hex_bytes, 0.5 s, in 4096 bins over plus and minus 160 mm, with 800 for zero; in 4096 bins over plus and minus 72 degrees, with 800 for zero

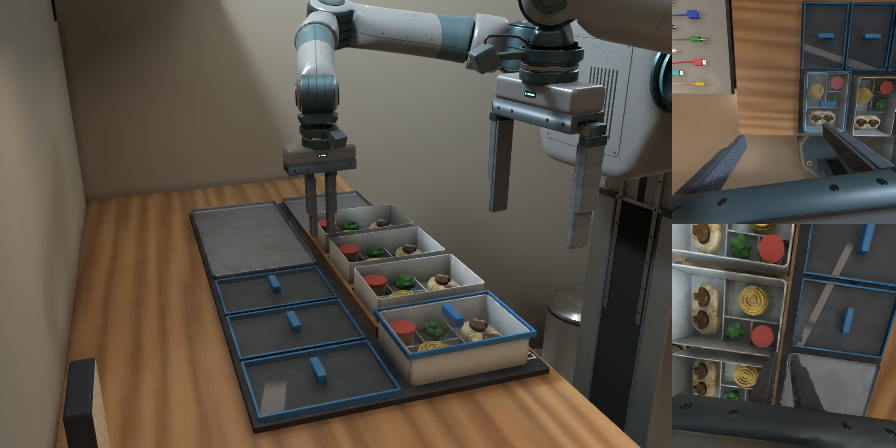R -34 465 1202, 1 100 1, -96 1 -29, 22. L 237 285 760, 0 100 0, -44 0 90, 128. Base. Camera 1399, -1 35 93, 100 2 0

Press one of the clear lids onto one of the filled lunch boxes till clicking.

AC8C12901800800800D447FE7FB801800800800000800800800
